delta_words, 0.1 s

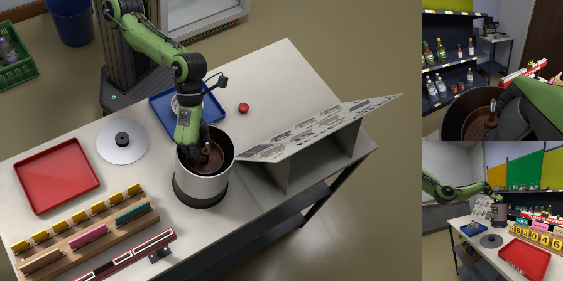R 74 1003 503, 43 88 -20, -42 0 -91, 7, tips 15 31 124, 16 62 124, 6 44 72, -10 40 64. Base. Camera 2058, 8 88 47, 100 -9 0

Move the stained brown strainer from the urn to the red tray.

R right 0 close 7t502517494i503484495m500500497r500500497
